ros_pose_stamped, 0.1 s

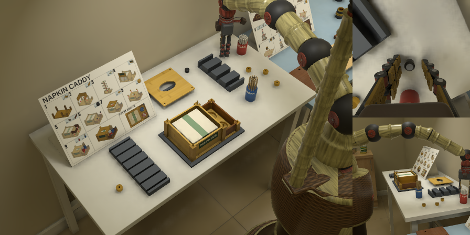R 857 1 22, 1 0 -100, 97 -25 1, 44. Base. Camera -621 863 1447, 61 -25 -75, -38 -92 0
pose: {position: {x: 0.8569, y: 0.0009, z: 0.0219}, orientation: {x: 0.791, y: 0.612, z: 0.002, w: 0.003}}
gripper: {position: 0.0440}
base: {forward: 0.0000, left: 0.0000, turn_left: 0.000}

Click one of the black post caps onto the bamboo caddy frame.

pose: {position: {x: 0.8551, y: 0.0013, z: 0.0229}, orientation: {x: 0.791, y: 0.612, z: 0.002, w: 0.004}}
